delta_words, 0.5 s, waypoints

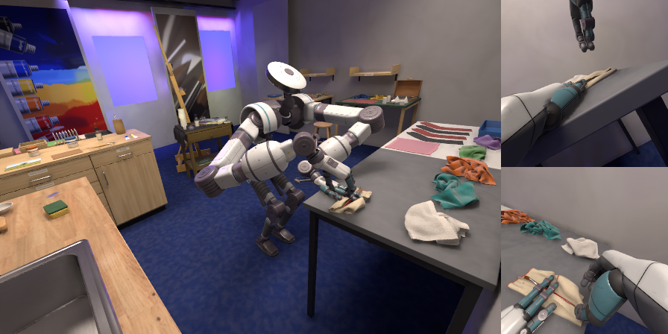R 324 494 824, 20 95 25, 76 1 -65, 40, tips 22 28 153, 30 88 155, 6 88 155. L 372 672 947, 30 86 -42, -58 51 63, 35, tips 72 -128 91, 38 -177 119, 6 -190 126. Base. Camera 1407, -3 41 91, 100 8 0

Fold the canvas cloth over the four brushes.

R right 0 open 1t500500501i500500500m500500499 L left 5 up 13 away 7 tipaway 2 cw 1 tipleft 1 open 1t500501502i500501501
